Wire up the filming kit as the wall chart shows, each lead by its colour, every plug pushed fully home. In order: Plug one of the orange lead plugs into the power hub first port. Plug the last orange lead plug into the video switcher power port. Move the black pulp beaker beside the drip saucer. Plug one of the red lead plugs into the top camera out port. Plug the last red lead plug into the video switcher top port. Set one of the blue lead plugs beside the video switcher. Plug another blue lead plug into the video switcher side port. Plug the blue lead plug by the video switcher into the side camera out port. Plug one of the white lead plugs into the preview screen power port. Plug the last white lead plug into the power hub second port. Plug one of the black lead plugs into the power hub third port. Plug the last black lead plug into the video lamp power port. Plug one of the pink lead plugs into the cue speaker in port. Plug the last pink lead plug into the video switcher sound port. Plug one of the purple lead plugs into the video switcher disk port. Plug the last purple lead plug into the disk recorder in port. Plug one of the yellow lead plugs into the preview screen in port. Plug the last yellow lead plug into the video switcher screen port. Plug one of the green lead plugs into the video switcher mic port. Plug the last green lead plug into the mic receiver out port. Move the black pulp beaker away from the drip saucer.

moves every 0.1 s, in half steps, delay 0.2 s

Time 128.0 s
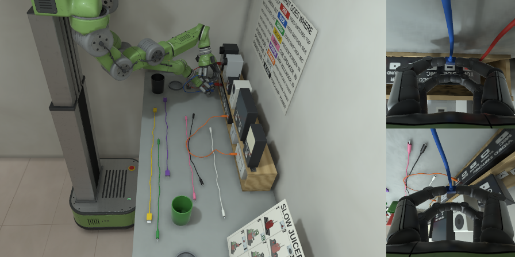C543 R542719578529588463578500562014t518487630i518517631m482504631r482495631e465667550 L550758620582556506492500600014t518515631i518484631m482495630r482505630e424704607

R498498497 L499498498
L503494498t500490494i500515492m500513492r500486491
L509490499
L519488499
L524488500
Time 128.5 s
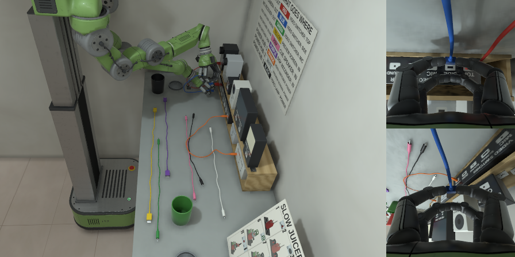C543 R542719577529588463578500562014t518487630i518517631m482504631r482495631e465667549 L551757619582556506492500600014t518515631i518484631m482495630r482505630e425703607

L522490500499502498500
L512496499
L503498498500500500500
hold
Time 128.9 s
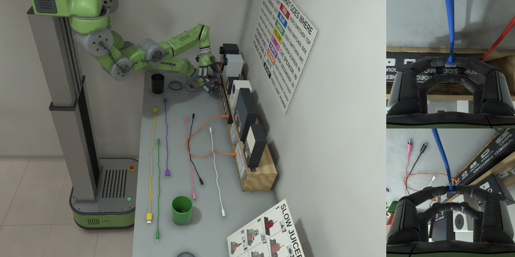C543 R542719577529588463578500562014t518487630i518517631m482504631r482495631e465667549 L556756620583556505493501600014t518515631i518484631m482494630r482505630e429703608

hold
hold
hold
L503498501498500501500
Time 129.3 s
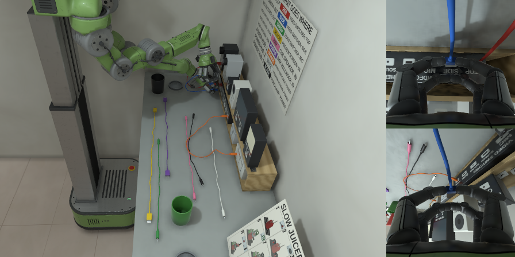C543 R542719577529588463578500562014t518487630i518517631m482504631r482495631e465667549 L556756620583556506493500600014t518515631i518484631m482494630r482505630e429703608

L507498500497500499500
L507498500
L506498498
L506498498
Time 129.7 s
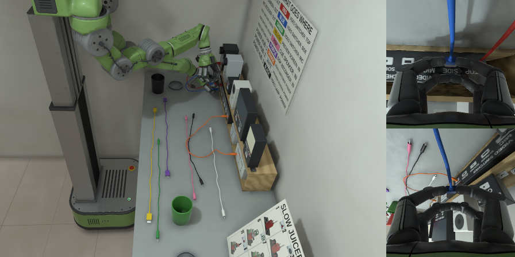C543 R542719577529588463578500562014t518487630i518517631m482504631r482495631e465667549 L557756620583556505493502600014t518515631i518484631m482494630r482505630e431703608

L508498497501500497500
L503494498501500484500
L502492499502500472500i500517491m500515491r500485490
L503492498501500477500t500487493i500519489m500517489r500483488
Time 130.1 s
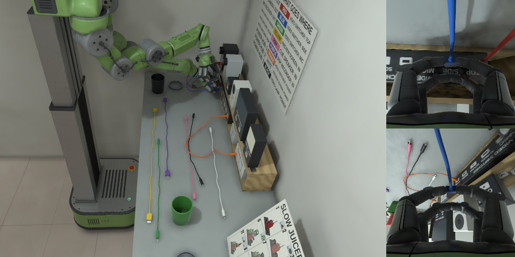C543 R542719577529588463578500562014t518487630i518517631m482504631r482495631e465667549 L559756620583556505493502600014t518514630i518484631m482494630r482505630e432702608

L506492498t500489495i500517491m500515491r500485490
Lt500488493i500519489m500517489r500483488
L506492498501498497500t500486492i500522487m500519487r500480486
Lt500484491i500524485m500522484r500478483
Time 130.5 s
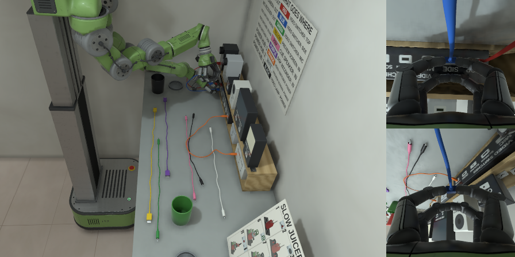C543 R541719578529588463578500562014t518487630i518517631m482504631r482495631e465667550 L559755620589545505493502600014t518514630i518484631m482495630r482505630e429705608

L506494498501500497500t500482489i500527483m500524482r500476481
Lt500481487i500529480m500526479r500474478
L506492498
L506492498499498498500t501481488
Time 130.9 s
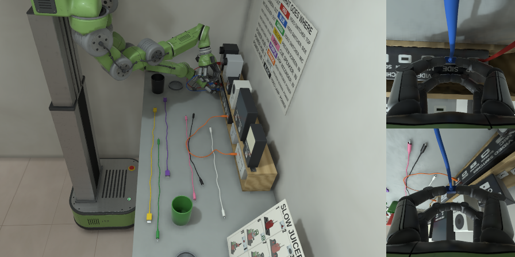C543 R542719577529588463578500562014t518487630i518517631m482504631r482495631e465667550 L559755620590544506493502600014t518514630i518484630m482495630r482505630e429705608

L507492500499490498500
L510492500499484498500
L511492502499484498500
L513492505498486497500
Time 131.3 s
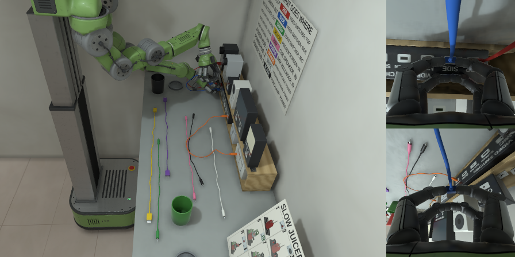C543 R542719577529588463578500562014t518487630i518517631m482504631r482495631e465667549 L559755620589544508490502599014t519514630i518484630m482495630r482505630e430704607

L515492507
L516492506
hold
hold
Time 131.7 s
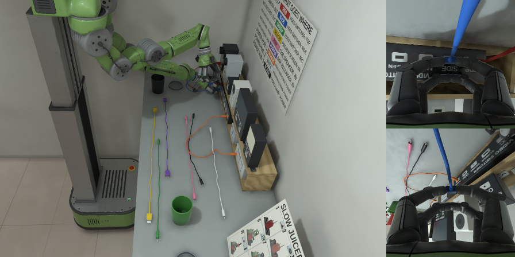C543 R541719577529588463578500562014t518487630i518517631m482504631r482495631e465667549 L560755620588544515481503598014t519514630i518484630m482495630r482505630e431705607

hold
L517492508
L517494508
L518494509
L520492508
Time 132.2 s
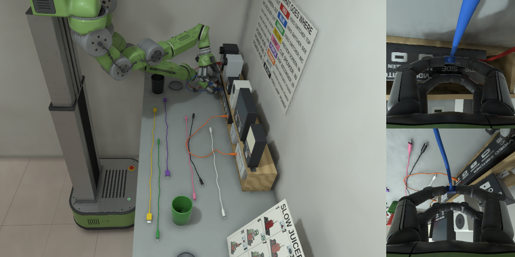C543 R541719577529588463578500562014t518487630i518517631m482504631r482495631e466666550 L560755620588545515481504598014t519514630i518483630m482495630r482505630e431705607

L520492508502498496500
hold
hold
hold
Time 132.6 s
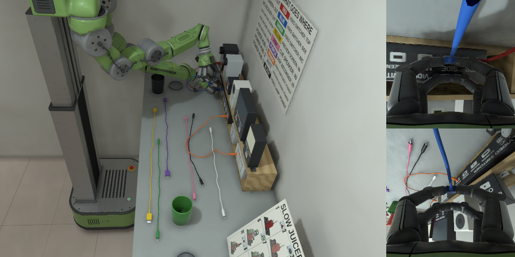C543 R541719577529588463578500562014t518487630i518517631m482504631r482495631e466666550 L560755620588544516481503598014t519513630i518483630m482495630r482505630e432705607

L505494504t500490495i500517492m500514491r500485491
L496492501t500500499i500501500m500501500r500499500
L494494502t500501500i500499500m500499500r500501500
Lt500502500i500499500
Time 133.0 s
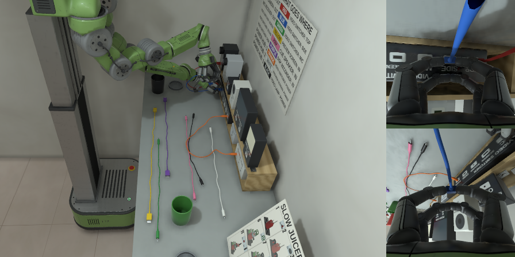C543 R542719577529588463578500562014t518487630i518517631m482504631r482495631e466666550 L560755620589544516481503598014t519514630i518483631m482495630r482505630e431705607

L497496499500500500500t500502500i500499500m500499499r500501499
L496496498t500503499i500498499m500498499r500502499
Lt500504500i500496500m500497500r500503500
Lt500502500i500497500r500502500
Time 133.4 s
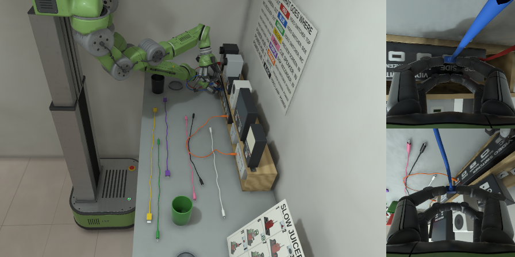C543 R542719578529588463578500562014t518487630i518517631m482504631r482495631e465667550 L560754621589543516481503598019t519516630i518481631m482493630r482507631e430705607

Lt500499500i500499500m500494500r500506500
Lt499498501i500502500m500493500r500507500
Li500504500
L496498498501502502500i500505500r500504500
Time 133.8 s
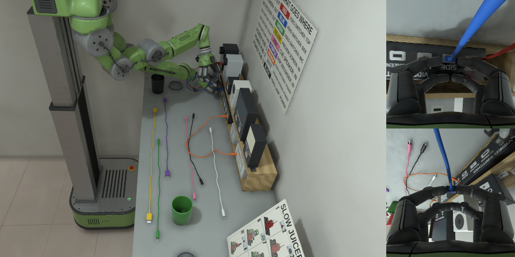C543 R542719577529588463578500562014t518487630i518517631m482504631r482495631e465667550 L560754621589544516481503598024t519519630i518478631m482489630r482510631e430705607

L495500496501504504500
L492504496500508510500i500502500
L491504497500512514500
L491504497501512516500
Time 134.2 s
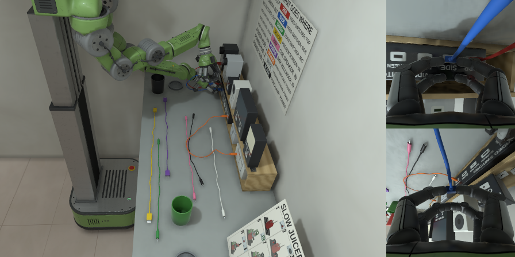C543 R542719577529588463578500562014t518487630i518517631m482504631r482495631e465667549 L560755621588545515482503598019t518517631i518482631m482484630r482516631e430705607

L492502496502510513500
L494502495501508509500
L495500496502506506500
hold
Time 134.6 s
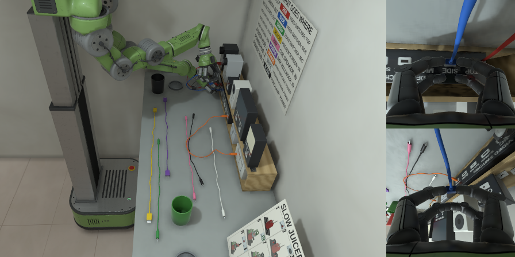C543 R542719577529588463578500562014t518487630i518517631m482504631r482495631e465667549 L558756620584554508490500599018t518517631i518483631m482484630r482517631e431702607

hold
hold
L498498501498500501500
hold
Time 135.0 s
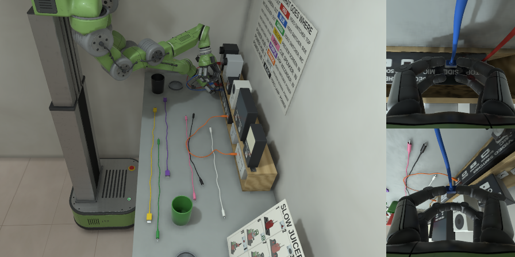C543 R542719577529588463578500562014t518487630i518517631m482504631r482495631e465667549 L557756620583556506492500600018t518517631i518483631m482484630r482517631e431702608

L498496501
hold
Lt500495500i500505500m500505500r500495500
hold
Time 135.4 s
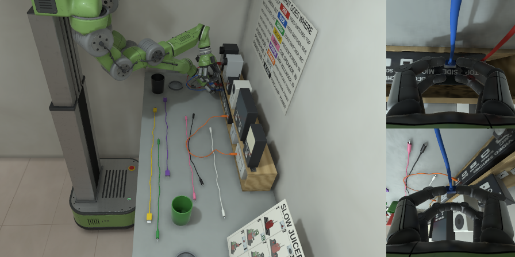C543 R542719577529588463578500562014t518487630i518517631m482504631r482495631e465667549 L558756620582556506492500600018t518517631i518483631m482484630r482517631e431701608

Lt500495500i500501500m500505500r500495500
Lt500501499i500500499m500505500r500495500
Lm500505500r500495500
Lm500505500r500495500
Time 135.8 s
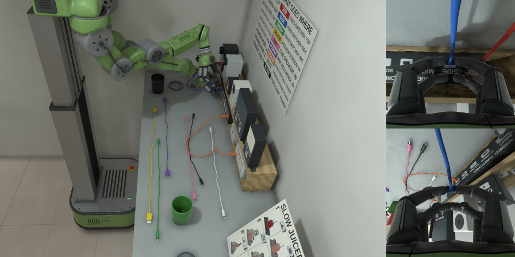C543 R542719577529588463578500562014t518487630i518517631m482504631r482495631e465667549 L557756620582556506492500600014t518514631i518484632m482489630r482511631e431701608

Lm500505500r500495500
Lt500496498i500506497m500505497r500495497
Lt500488494i500517491m500514490r500486490
Lt500482489i500525483m500522481r500478481
Lt500481487i500528480m500523480r500476480
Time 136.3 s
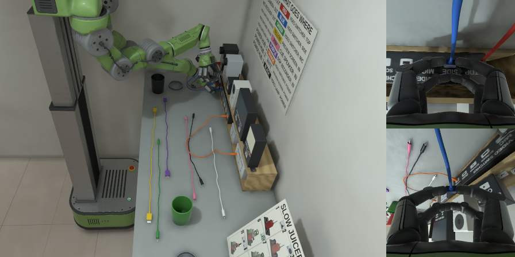C543 R542719577529588463578500562014t518487630i518517631m482504631r482495631e465667549 L558756620582556506492500600014t518515630i518484631m482494631r482507631e431701608

Lt500484490i500524483m500524481r500476481
Li500522485
hold
Lt501485490i500523484m500525481r500475481
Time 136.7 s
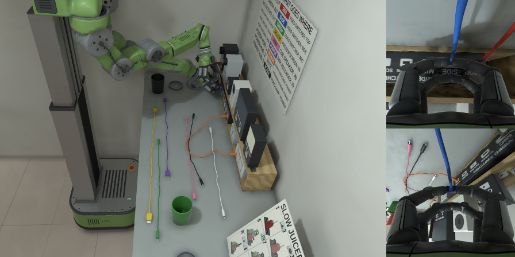C543 R542719577529588463578500562014t518487630i518517631m482504631r482495631e465667549 L557756620582556506492500600002t518509628i518491628m482495629r482505629e431701608

Lr500474481
hold
hold
Lt499484489i500524483m500526479r500474479
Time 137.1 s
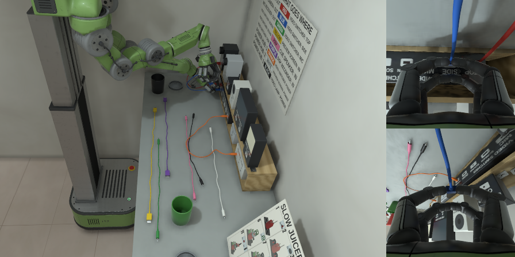C543 R542719577529588463578500562014t518487630i518517631m482504631r482495631e465667549 L557756620582556506492500600001t519508629i518491629m482496629r482505630e431701608

hold
L501498497
L504496495
L505494494
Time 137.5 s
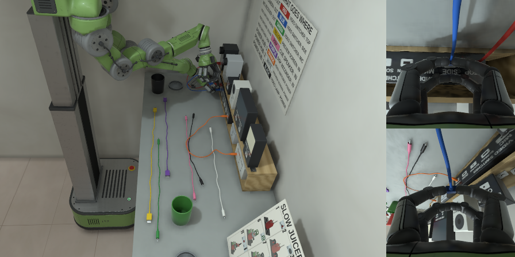C543 R542719577529588463578500562014t518487630i518517631m482504631r482495631e465667550 L557756620582556506492500600001t518508630i518491629m482495630r482505630e431701608

L507494495
L509494496
L511494498
L511492498
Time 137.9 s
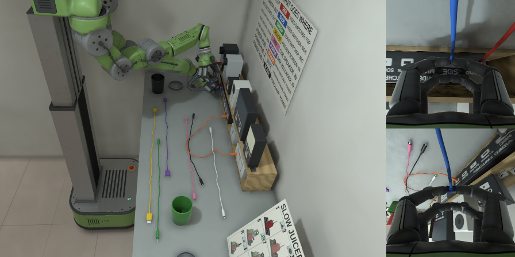C543 R541719578529588463578500562014t518487630i518517631m482504631r482495631e465667550 L557756620582557506492500600001t518508630i518491629m482495630r482505630e431701608

L509494499
hold
hold
L503494498m500525480r500475480
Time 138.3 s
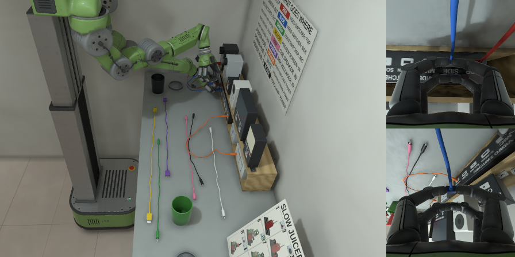C543 R541719577529588463578500562014t518487630i518517631m482504631r482495631e465667550 L558756620582557506492500600001t517508629i518491629m482495630r482505630e432701608

L498494497t501490493i500515489m500516488r500484488
Lt501501499i500501498m500499497r500501497
Lt501508501i500493501m500489501r500511500
L496498498t500509501i500491501m500488501r500511501
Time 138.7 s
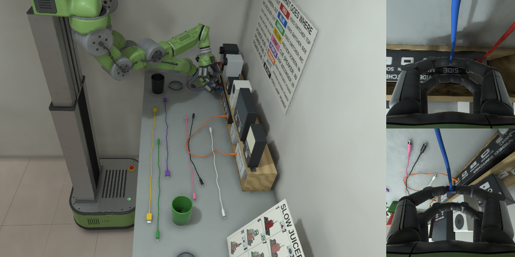C543 R542719577529588463578500562014t518487630i518517631m482504631r482495631e465667549 L558755620582557506492500600001t518509630i518491629m482495629r482506630e431701608

Li500491502
Lt500502501i500496501
hold
Lt500499500
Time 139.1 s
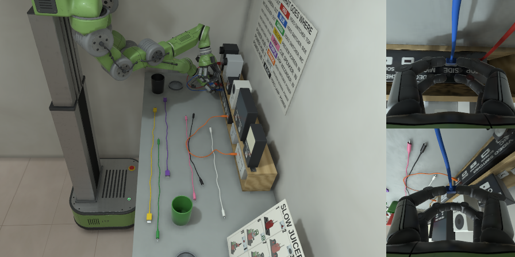C543 R542719577529588463578500562014t518487630i518517631m482504631r482495631e465667549 L557755620582556506492500600018t518517631i518483630m482484630r482516630e431701608

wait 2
L491492497
L479482497
L462464497501502502500
L448446499501504504500
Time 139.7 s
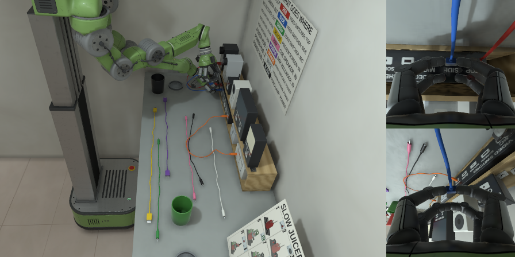C543 R542719577529588463578500562014t518487630i518517631m482504631r482495631e465667549 L557755620582556506492500600018t518517631i518483631m482483630r482516631e430701608

L452432504499512513500
L468426510499518520500
L493430515500522524500
L509442516502522528500
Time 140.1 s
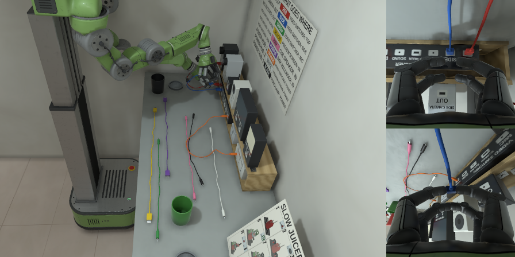C543 R541719577529588463578500562014t518487630i518517631m482504631r482495631e465667549 L548745620580560503496500600018t518517631i518483631m482483630r482516631e421699607

L505446518501518530500
R498500497 L490448521504514534500
R489504498499496498500 L465452524504504534500
R480512499498492497500 L443456522504496534500
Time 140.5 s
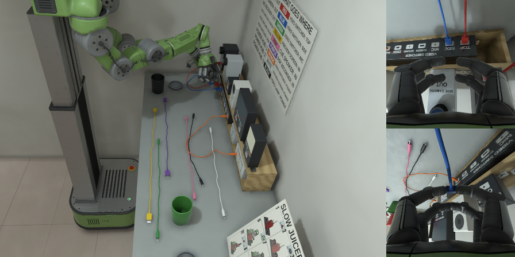C543 R542719577529588463578500562014t518487630i518517631m482504631r482495631e465667550 L547733623567574493511500599018t518517631i518483631m482483630r482516631e430692610

R472524505494484495500 L427462521504488534500
R469534511492478491500e482522498 L425458525503484532500e501478502
R477536520490472490500 L447444532501486523500e513486508
R488534528492468488500e480520499 L479426536e528486517
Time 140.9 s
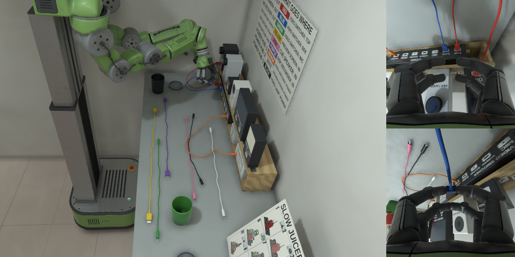C543 R538723579534586463573500568014t518487630i518517631m482504631r482495631e459672548 L534724629546589496507500600018t518517631i518483631m482483630r482516631e432683612

R499532534493466490500 L510420536501500502500e541478521
R507522539493466490500 L530422533501506494500
R511518541495466489500 L536436524499508491500
R515514543495464489500 L531446517500508490500
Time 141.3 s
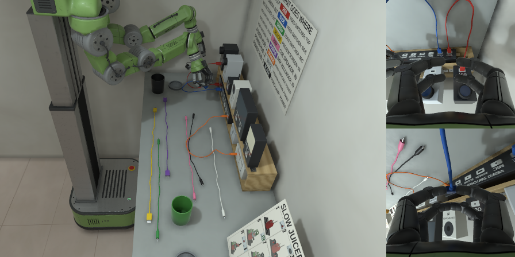C543 R537729584547582466558500581014t518487630i518517631m482504631r482495631e455675548 L530711636541591499503500600018t518517631i518483631m482483630r482516631e436681614

R513512544497464488500 L520464508500506493500
R510508544497466485500 L511478505500502493500
R505504543497468485500 L503490501
R499500542497468485500
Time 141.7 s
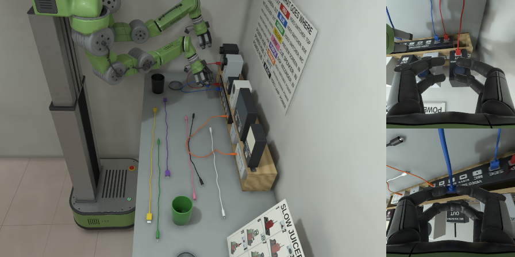C543 R540733594560576476536501593014t518487630i518517631m482504631r482495631e453679550 L537700640546589496509500600018t518517631i518483631m482483630r482516631e443676618

R493494543499468481500
R490490543500468478500
R498486540500470478500
R512484538501474480500
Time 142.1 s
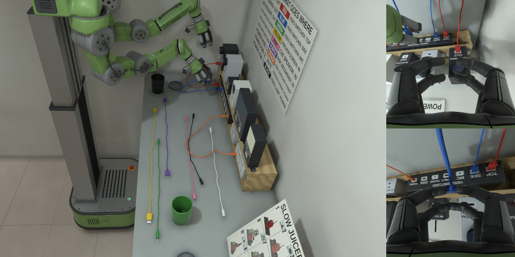C543 R541733604572568490513500599014t518487630i518517631m482504631r482495631e449684549 L538699641547588496509500600018t518517631i518483631m482483630r482516631e443676618

R531488527501482487500 L499498498
R543492517502488492500
R540494509
R524498503
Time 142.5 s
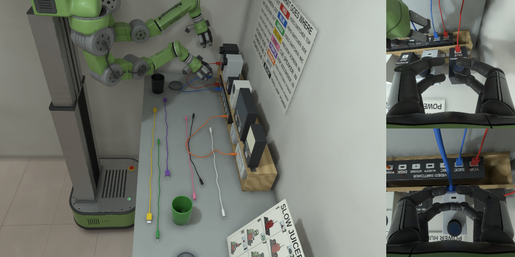C543 R544730613581558504495501600014t518487630i518517631m482504631r482495631e448686548 L538699641547588496509500600018t518517631i518483631m482483630r482516631e443676618

R511496498
hold
hold
hold
